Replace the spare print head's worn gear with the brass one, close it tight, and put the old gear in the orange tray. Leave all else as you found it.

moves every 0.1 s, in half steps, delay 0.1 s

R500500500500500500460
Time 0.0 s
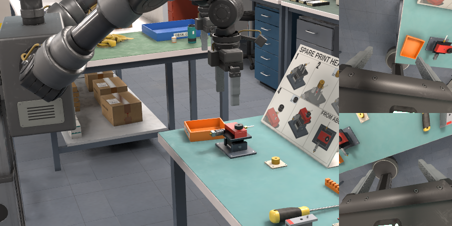C520 R527611588500600500521500402110e481532546 L525615725500600500521500402110e463540739

R502500512500502500460
R507500531500506500460
R512504559500508500460
R518508586500508500460
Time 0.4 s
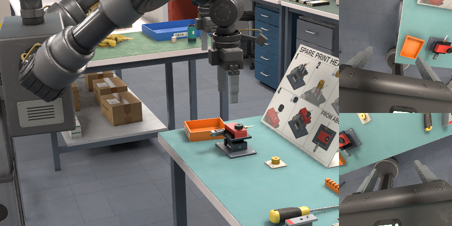C520 R528611592500600500519500402084e483532548 L525615725500600500521500402110e463540739

R522514602500508500465
R525520610500508500500e536508595
R524526610500508500500e533514598
R524530608501508498500e530522599
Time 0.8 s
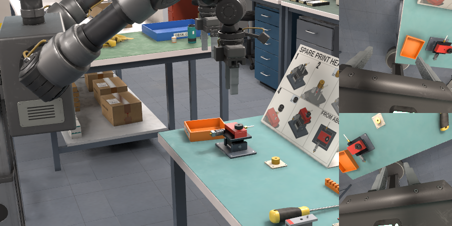C520 R533614614500600500513500401042e490533565 L525615725500600500521500402110e463540739

R524536608501508498500e527532600
R523542605501508498500e524536599
R520552602500508500500
R521560595500508500500
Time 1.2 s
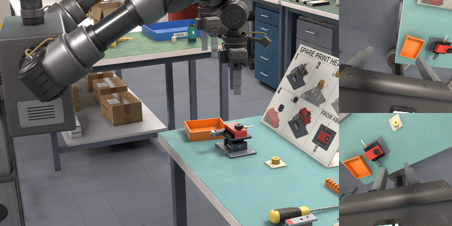C520 R538622636500600500507500400042e496539587 L525615725500600500521500402110e463540739

R519572579501510498500
R516580561501510498500e523576555
R510572539503508499500e520564534
R506556518503508499500
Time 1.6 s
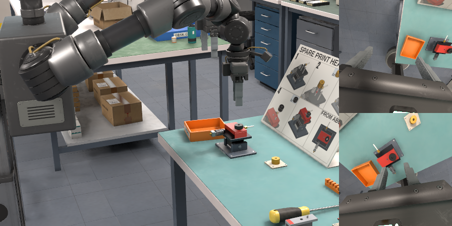C520 R541638652499600499500499400042e500553605 L525615726500600500521500402110e463540739

R503530503501506498500
hold
hold
hold
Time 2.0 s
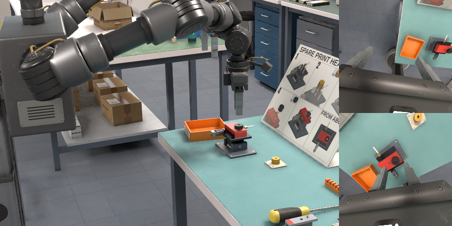C520 R541643653500600500497500400042e502559607 L525615725500600500521500402110e463540739

hold
R500518500
R500536500
R500548500
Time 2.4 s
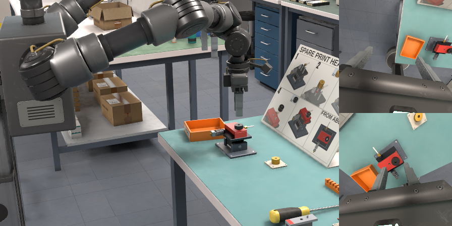C520 R541646653500600500497500400042e502559607 L525615725500600500521500402110e463540739

R500550500e512540496
R500540500e510536496
R500526500
hold
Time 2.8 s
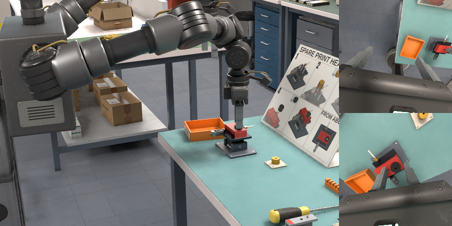C520 R542655653500600500497500400042e505567606 L525615725500600500521500402110e463540739

R498502499
hold
R500500500500500500460
R500500500500500500460
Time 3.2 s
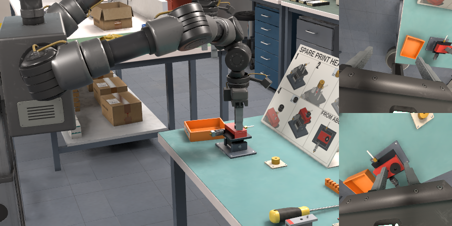C520 R541656653500600500497500400042e505568606 L525615725500600500521500402110e463540739

R500500500500500500462
hold
hold
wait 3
R500500500500452500500
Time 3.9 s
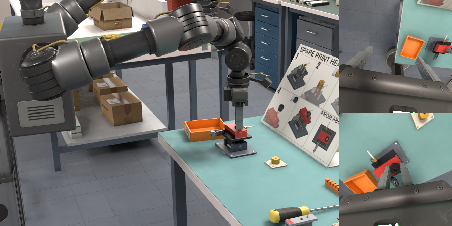C520 R542656653500600500497500400024e505568606 L525615725500600500521500402110e463540739

R500500500500406500500
R500500500500384500500e496488505
R500500500500382500500
R500500500500382500500
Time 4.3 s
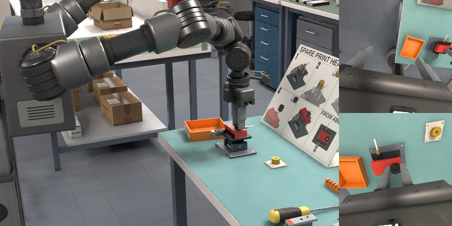C520 R542656653500600500549500413024e504566607 L525615725500600500521500402110e463540739

R500500500500382500500e496488500
R500500500500384500500e498496499
R500500500500384500500e500500500
R500500500500382500500e500500500
